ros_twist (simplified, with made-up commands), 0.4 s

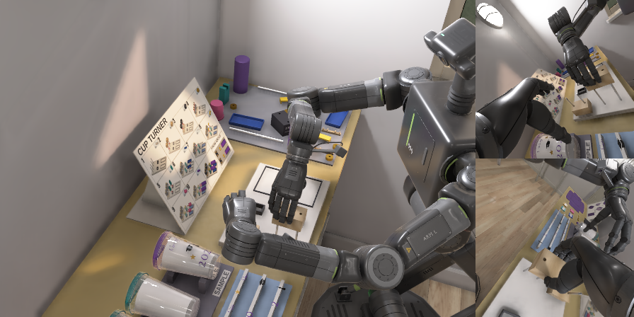R 433 92 972, 1 -1 -100, 42 91 0, 46, tips 15 17 124, 21 78 125, 4 78 125, -13 78 121, -28 74 109. L 570 180 1024, -3 -45 -89, 11 89 -45, 96, tips 15 12 123, 21 -106 124, 4 -106 125, -13 -107 122, -28 -104 102. Base. Camera 740 1152 2029, -11 -77 -63, -99 10 6

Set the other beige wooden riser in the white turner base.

right_twist: {linear: {x: 0.001, y: -0.002, z: -0.021}, angular: {x: 0.02, y: 0.03, z: 0.04}}
right_gripper: {position: 0.031}
right_thumb: {thumb_x: 0.000, thumb_y: 0.000, thumb_z: 0.000}
right_index: {index_x: 0.000, index_y: 0.000, index_z: 0.000}
right_middle: {middle_x: 0.000, middle_y: 0.000, middle_z: 0.000}
right_ring: {ring_x: 0.000, ring_y: 0.000, ring_z: 0.000}
right_little: {little_x: 0.000, little_y: 0.000, little_z: 0.000}
left_twist: {linear: {x: 0.000, y: 0.000, z: 0.000}, angular: {x: 0.00, y: 0.00, z: 0.00}}
left_gripper: {position: 0.096}
left_thumb: {thumb_x: 0.000, thumb_y: 0.000, thumb_z: 0.000}
left_index: {index_x: 0.000, index_y: 0.000, index_z: 0.000}
left_middle: {middle_x: 0.000, middle_y: 0.000, middle_z: 0.000}
left_ring: {ring_x: 0.000, ring_y: 0.000, ring_z: 0.000}
left_little: {little_x: 0.000, little_y: 0.000, little_z: 0.000}
cmd_vel: {linear: {x: 0.000, y: 0.000}, angular: {z: 0.000}}
